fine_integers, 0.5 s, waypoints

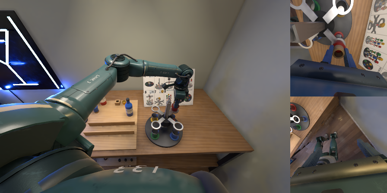R 310 -278 460, 0 0 -100, 0 -100 0, 110. L 561 92 182, 1 -1 -100, 95 32 1, 31. Base. Head 30 40. Camera 103 42 596, 66 38 -64, 50 -87 0
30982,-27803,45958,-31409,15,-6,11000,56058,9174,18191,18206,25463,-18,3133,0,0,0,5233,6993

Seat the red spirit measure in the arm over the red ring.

30980,-27800,45961,-31409,14,-7,11000,56128,9318,15161,18204,25462,-20,5033,-2,-6,-2,5218,6988
